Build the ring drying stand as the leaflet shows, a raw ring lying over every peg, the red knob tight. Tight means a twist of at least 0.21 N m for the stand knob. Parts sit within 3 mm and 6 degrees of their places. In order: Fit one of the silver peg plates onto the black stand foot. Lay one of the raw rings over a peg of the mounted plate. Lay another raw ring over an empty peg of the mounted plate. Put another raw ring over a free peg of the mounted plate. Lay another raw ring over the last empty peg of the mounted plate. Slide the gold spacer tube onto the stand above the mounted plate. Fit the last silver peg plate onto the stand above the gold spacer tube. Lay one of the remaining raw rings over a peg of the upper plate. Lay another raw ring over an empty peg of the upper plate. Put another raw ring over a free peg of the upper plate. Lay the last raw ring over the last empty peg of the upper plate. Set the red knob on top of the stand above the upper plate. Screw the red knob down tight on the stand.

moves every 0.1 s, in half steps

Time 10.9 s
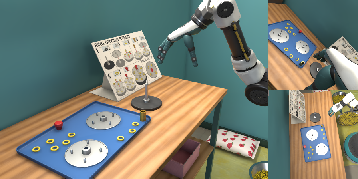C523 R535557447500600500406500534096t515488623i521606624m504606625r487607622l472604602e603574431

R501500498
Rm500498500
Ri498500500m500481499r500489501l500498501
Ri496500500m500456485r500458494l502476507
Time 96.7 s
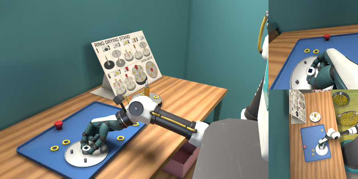C523 R461618412452568445425500566011t515529624i517565625m506543571r490540563l479539557e574594384

R517444525500518500500i504468485m500500497l501500498
R528442540500522500500t506532487m500500497r500500497l500500498
R539448558500528500500i506468486m500500497r500500497l500500498
R546454572500534500500
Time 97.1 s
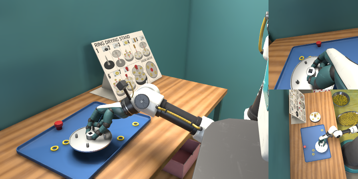C523 R465607419445568452435501576011t514528624i515565625m506543567r490540560l479539554e578594386

R553456583500536500500m500500497r500501498l500501498
R556458586500536500500
R559458591500538500500
R560460594500538500500m500501498r500501499l500501499
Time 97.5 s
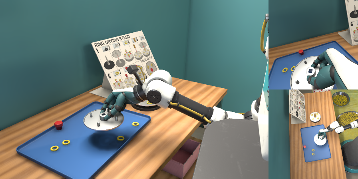C523 R475598435435568467455501589011t514528624i516565625m506543564r490540558l479540552e588591396

R559462596500538500500
R559464596499536502500
R559470596500538500500t506533486m500501499r499501499l500501499
R560472594500538500500
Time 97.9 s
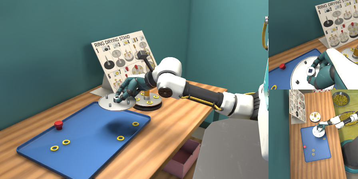C523 R485591454429568483478501598011t515528624i516565625m506545563r490541557l478541552e600582412

R560478594500540500500
R560482594500540500500r500502499
R559486596502542501500
R559486596502540501500
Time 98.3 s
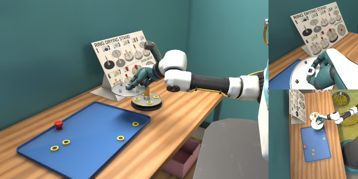C523 R496587472427568503504500600011t516529624i516565625m506545562r490543556l478542551e608570424

R562490594500540500500
R559490591499540502500
R554494581500540500500
R545498569500538500500
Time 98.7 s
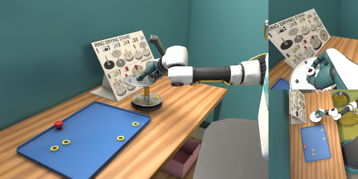C523 R507585490430568522530500595011t516529624i516565625m506545562r490543556l478542551e611560432

R535500555500530500500
R529506544500524500500
R525514532500516500500
R519522524500512500500
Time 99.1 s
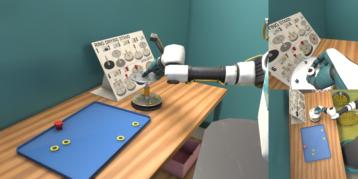C523 R512586500435568533546501589011t516529624i516565625m506545562r490543556l478542551e608562432

R512518513
hold
hold
hold
R506504500502500501500
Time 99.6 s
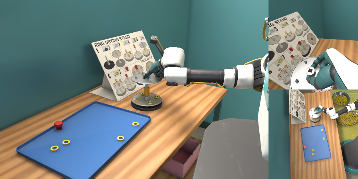C523 R513588501436568535548500588011t516529624i516565625m506545562r490543556l478542551e607564431

R508508501506498502500
R508514501508498503500t503532486
R508514501
R506514500
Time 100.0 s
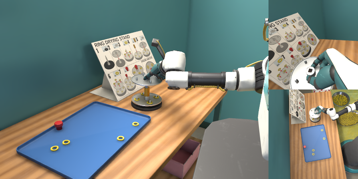C523 R514590501435566537547498588011t516529624i516565625m506545562r490543556l478542551e608565429

R504514501502500501500
R504514501
R504514501
R504512501
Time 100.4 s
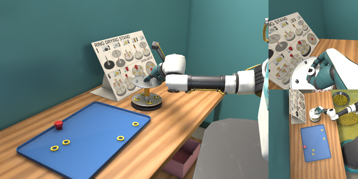C523 R514592501435566537547497588011t516529624i516565625m506545562r490543556l478542551e607567428

R504516499
R504514499
R506514502
R506514502
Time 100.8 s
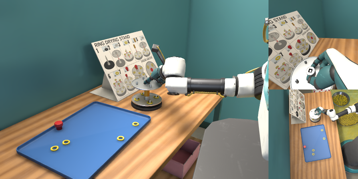C523 R514595501435566537547497588011t516529624i516565625m506545562r490543556l478542551e607569426

R504514501500496500500
R504514501500494500500
R506514502500492500500
R506514502500494500500
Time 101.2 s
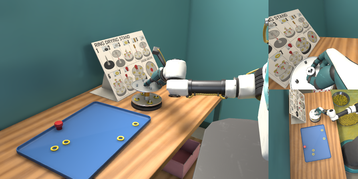C523 R514597501434566535544497590011t516529624i516565625m506545562r490543556l478542551e607569426

R504514501
R504512501
hold
hold
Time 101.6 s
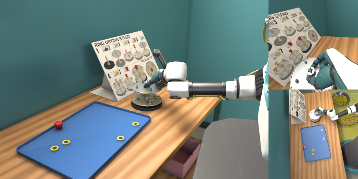C523 R514599501433566534543497590011t516529624i516565625m506545562r490543556l478542551e607570425

R504504501t502524491i504475490
Rt500508498i501491498
Rt500499500i500501500
Rt500497500i500503500
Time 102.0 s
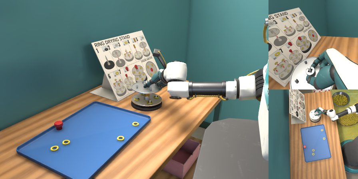C523 R514599501433566534543497590013t516528624i515566626m506545562r490543556l478542551e607570425

Rt500495500i500505500
Rt499492500i500508500m500499505r500498504l501498503
Ri500506500m500498507r500499503l500499503
Rt499496500i500502499m500498508r500498507l501498506
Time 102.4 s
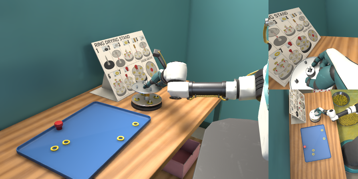C523 R514599501433566534543497590023t516521624i515574626m506544566r490542558l478541553e607570425

R504498499i500499500m500500507r500499504l500499503
R509484493t499499500l500500502
R510468478t499500500m500501503r500500502l500500502
R501468449m500500502r500500502
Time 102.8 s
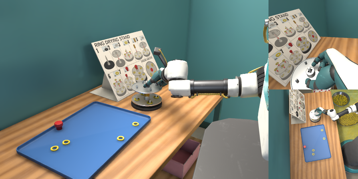C523 R514596499433566534543497590024t515520624i515573626m506544573r490541563l478540556e610567427

R489480424r500500502
R484492415r500500502l500500501
R483496424l500500501
R485500441r500499501
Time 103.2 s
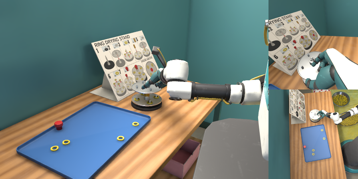C523 R511593485433566535543497590023t515520624i515573626m506543574r490541565l478540558e609574419

R490502458r500499501
R495502477
Rl501499501
hold
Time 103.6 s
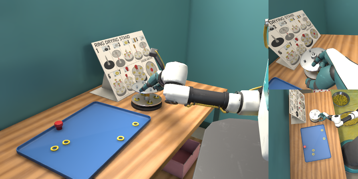C523 R509593479433566534543497590023t515520624i515573626m506543574r490540566l478540559e606580414

hold
Rt500500501i499502500
Rt500493502i499510501
Rt500481502i499521501
Rt500474499i500525499
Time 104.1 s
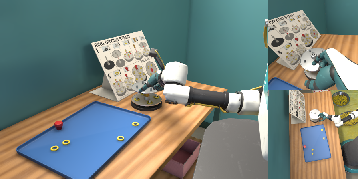C523 R509593479433566534543497590036t515513626i514583627m506544574r490540566l479539560e606579414

Rt500475497i501523497
hold
hold
hold
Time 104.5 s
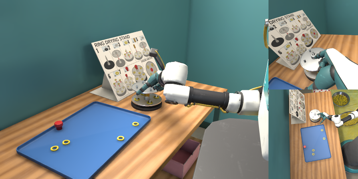C523 R509593479433566534543497590072t515488623i515606624m506544574r490540566l479539560e606579414

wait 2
Rt500511501i499484501
Ri499483500
Rt500514500i500485496
Rt500510496i501487484
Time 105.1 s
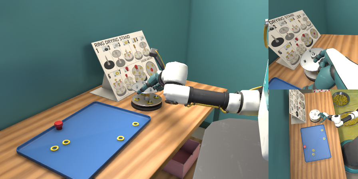C523 R509593479433566534543497590049t515501624i515587622m506544574r490540566l479539560e606579414

Rt500512490i501489484
Rt501512484i501490488
Rt501509486i501491496
Rt501511491i500497499
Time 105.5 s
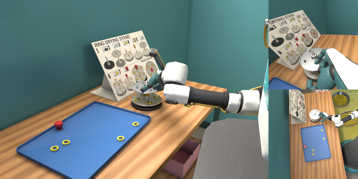C523 R509593479433566534543497590028t516515608i516573608m506544574r490540566l479539560e606579414

Ri500497500
Rt500504499i501495498m500500499r500500499l500500499
Ri500497500m499500500r500501500l500501500
Rt500502500m499500500l500501500
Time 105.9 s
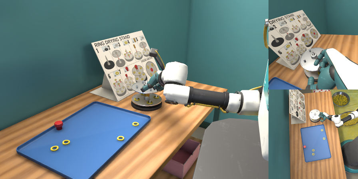C523 R509593479433566534543497590021t516521607i517569607m506544574r490540566l479539559e606579414

Rm500500501
Rt500502499i500497499m501500500
R503504497497498497500t501507498i502491497m501500497r500500497l500500498
R500508489494498492500t501501500i500501500m501500500r500499500l500499500
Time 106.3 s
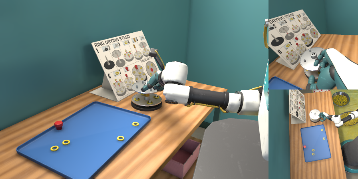C523 R509593478434567533543497590014t517526605i518565606m507544573r490541565l479540559e606579414

R496512482493496485500i499503501m500500501
R495516479489496477500t500497501
R493520478487494472500
R490526473486494469500
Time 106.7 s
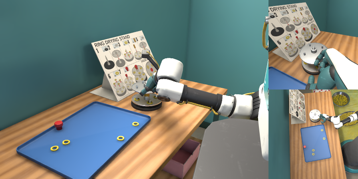C523 R508597474444579526539498592018t517524606i517570608m506543575r490540566l478539560e599583410

R489534466486494467500
R487536459484494467500
R485538459484492467500
R484538460485492465500
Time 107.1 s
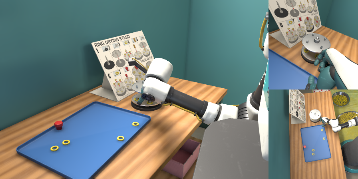C523 R505604465462591515535499594018t517524606i517570608m506543575r490540566l478539560e585589402

R486538463487492466500
R486536463487494466500
R487534466489494466500
R489532471488494468500
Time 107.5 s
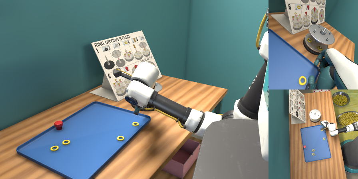C523 R503610458484599506530499595018t517524606i517570608m506543575r490540566l478539560e571592394

R489530477489494471500
R490528481491494478500
R491530484495496483500
R491532488497498490500
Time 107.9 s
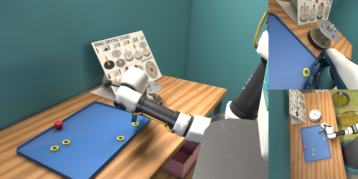C523 R501616454498600500527500596018t517524606i517570608m506543575r490540566l478539560e563591390

R492528493
hold
R502506501500500500500
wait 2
R504516508
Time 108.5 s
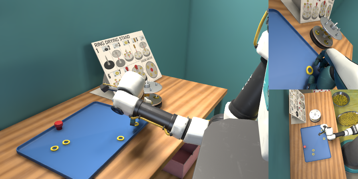C523 R500618453500600500527500596018t517524606i517570608m506543575r490540566l478539560e561591389

R504528512501500498500
R504534512
R504528508
R503518503
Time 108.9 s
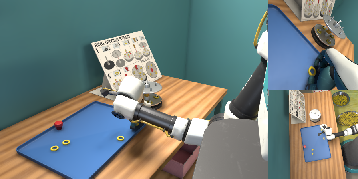C523 R500623455501600500527500596018t517524606i517570608m506543575r490540566l478539560e562591389

hold
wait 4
R500504500
hold
hold
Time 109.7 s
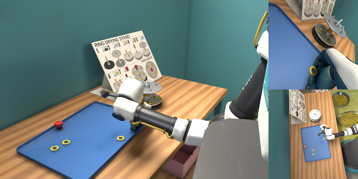C523 R500624455501600500527500596018t517524606i517570607m506543575r490540566l478539560e562591389

Ri500500501
hold
Rt500505500i500496501
Ri501495500
hold
Ri501495500
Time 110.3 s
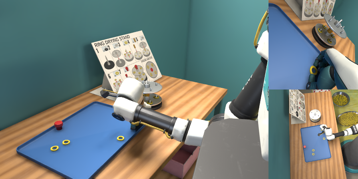C523 R500624455501600500527500596012t517528607i518566608m506543575r490540566l478539560e561591389

Rt500497500i500499500
Rt500500499i500497499m500500498r500501499l500501499
R504502501499498502500i500497498m500500497r500500497l501500497
R504484506499496502500t500503499i500496499
R503464514500490500500t501503499m500500497r500500497l501501497
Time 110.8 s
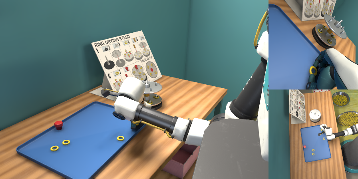C523 R500622455500600500525500597012t517527606i518565607m507544572r490540563l479539557e562591389

R503446529500482500500m500500497r500500497l501500497
R504440542500474500500t500504499i500496499m500500497r500500497
R505430563500468500500i501495498m500500497r500500497l500500498
R504426578500462500500m500500497l500501498
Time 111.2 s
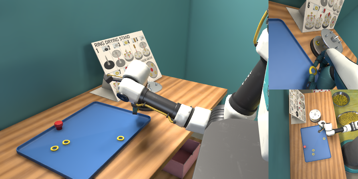C523 R500610464500600500508500600011t518528607i518564608m507544568r490540560l479539554e564589398

R504428589500460500500
R506436591499458502500m500500497r500501498
R506450589499458502500
R505462587499458502500m500501498l500501499
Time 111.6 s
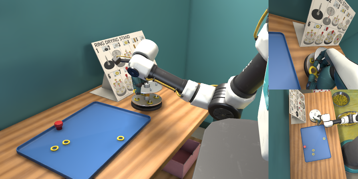C523 R501598481500600500480500598011t518528607i518564607m507544565r491541558l479540553e571581417

R506478579500460500500
R504488572499462502500r499502499
R505498557499466502500
R505504546501472503500
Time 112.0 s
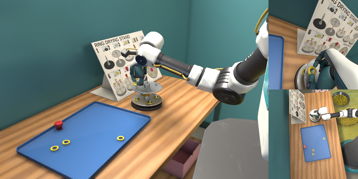C523 R501596494500600499456501590011t517528607i518563607m507545564r490542557l479541552e578572429

R505514534502482501500
R504522529500490500500
R502518518
R504510508499498502500
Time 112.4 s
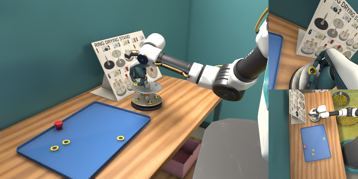C523 R501598498501600499450501587011t517528607i518563607m507545564r490542557l479541552e578570431

hold
hold
hold
R505512504502500501500
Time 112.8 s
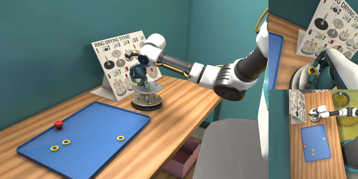C523 R501598498500600499450501587011t517528607i518563607m507545564r490542557l479541552e579570431

R506522506t500504498i500496500
R506530506
R505526504
R504516501
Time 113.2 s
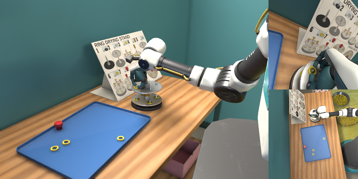C523 R502603499500600500450500587010t517529607i518564609m507545564r490542557l479541552e579571430

hold
hold
Rt500502499i500497498
R502504501t500501500i500499500
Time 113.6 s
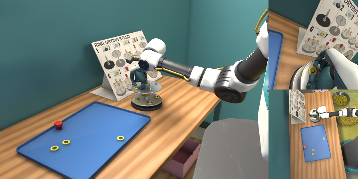C523 R502603499500600500450500587010t517529607i518564608m507545564r490542557l479541552e579571430

Rt500499500i500501500
Rt500496500i500503500
R504502501t499494500i499505500
Ri499506500m500499504r500499504l500499503
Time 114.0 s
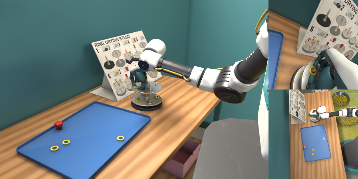C523 R502603499500600500450500587016t517525607i517567608m507545564r490542557l479541552e579571430

Rt500498500i499505500m500500506
Ri500504499m500500506r500499503
R503500499i500502499m500500506r500500502l500500502
R495488490499496502500r500500502
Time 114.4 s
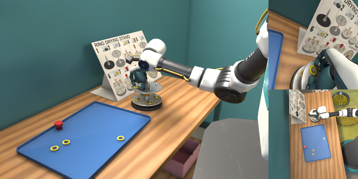C523 R502603499500600500450500587019t517524607i517572608m507544572r490541561l478540556e579571430

R485478478496492505500i500499500m500499503l500500502
R470482459492486510500i500498500r500500502
R458496445488480515500r500500502l500500502
R445512427486478514500r500500502
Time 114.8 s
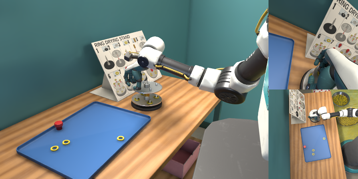C523 R495600490493600495441500581018t517524607i517570607m507543574r490541564l478540558e579571430

R437520420486478514500r500500502
R430522411486478514500
R432522412488478515500r500499501l501499501
R432522412488478515500r500499501
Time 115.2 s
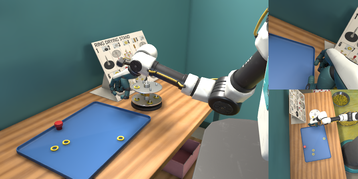C523 R480604473486598485430501572018t517524607i517570607m507543574r490541566l478540559e573577422

R434524412486480514500
R431522414485478514500
R431522414485478512500
R431522414483478511500
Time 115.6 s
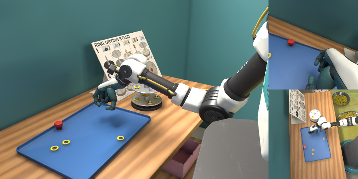C523 R466608455481594474420501561018t517524607i517570607m507543574r490540566l479539559e564582413

R431524414483478511500
R431522414481478510500
R431522414481478510500
R435522419481478510500
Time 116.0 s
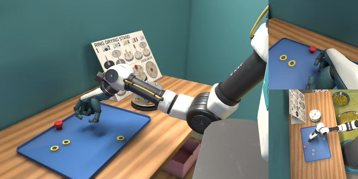C523 R452612438480589460412502548018t517524607i517570607m507543574r490540566l479539559e553583405

R440522425483478511500
R452520438486482510500
R463522449489486507500
R475526463492490504500
